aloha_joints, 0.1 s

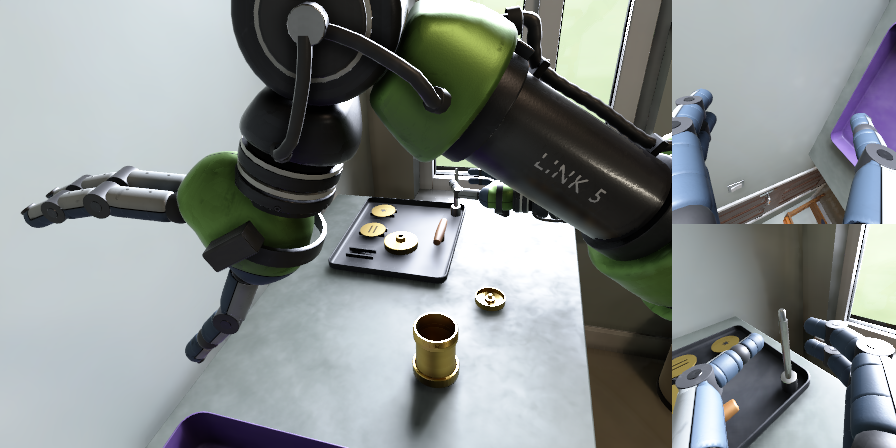R joints 28 2 48 140 -44 -57, 545 -451 108, 74 -66 -9, -67 -75 0, 39, tips 0 -28 145, 12 27 147, -12 27 147. L joints 11 17 109 0 -103 0, 682 342 410, 87 18 -46, -45 -9 -89, 126, tips 0 75 145, 12 -74 147, -12 -74 147. Torso joints 810. Base. Camera 429 525 598, 37 -78 -51, -93 -36 -12
[0.197, 0.299, 1.901, -0.005, -1.800, 0.001, 1.00, 0.000, 0.075, 0.145, 0.012, -0.074, 0.147, -0.012, -0.074, 0.147, 0.494, 0.027, 0.842, 2.436, -0.760, -0.997, 0.31, 0.000, -0.028, 0.145, 0.012, 0.027, 0.147, -0.012, 0.027, 0.147, 0.810, 0.000, 0.000, 0.000]

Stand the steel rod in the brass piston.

[0.198, 0.298, 1.904, -0.004, -1.801, 0.001, 1.00, 0.000, 0.075, 0.145, 0.012, -0.074, 0.147, -0.012, -0.074, 0.147, 0.509, 0.090, 0.760, 2.429, -0.779, -1.001, 0.27, 0.000, -0.026, 0.145, 0.012, 0.025, 0.146, -0.012, 0.024, 0.147, 0.810, 0.000, 0.000, 0.000]
